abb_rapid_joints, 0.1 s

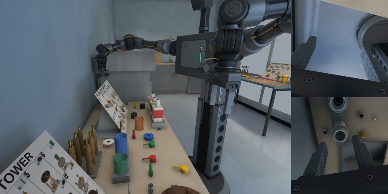R joints 104 38 -133 54 -67 29 -153, 612 -518 204, 0 0 -100, -98 18 0, 43. L joints 135 64 -132 117 -81 16 -62, 417 462 299, 0 0 -100, -33 -94 0, 78. Torso joints 805. Base. Camera 870 804 486, -42 -86 -29, -89 45 -1
T_ROB_R: MoveAbsJ [103.8,38.4,-133.3,53.6,-67.5,28.8,-152.9], vmax, fine, tool0;
T_ROB_R: g_MoveTo 43.4;
T_ROB_L: MoveAbsJ [135.0,63.9,-132.3,117.2,-81.1,15.9,-61.8], vmax, fine, tool0;
T_ROB_L: g_MoveTo 77.6;
Set_torso [805.0];
Set_base [0.0,0.0,0.0];

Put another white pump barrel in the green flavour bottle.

T_ROB_R: MoveAbsJ [103.0,38.5,-133.0,53.9,-66.7,28.2,-152.5], vmax, fine, tool0;
T_ROB_L: MoveAbsJ [135.0,63.9,-132.3,117.1,-81.1,15.9,-61.9], vmax, fine, tool0;
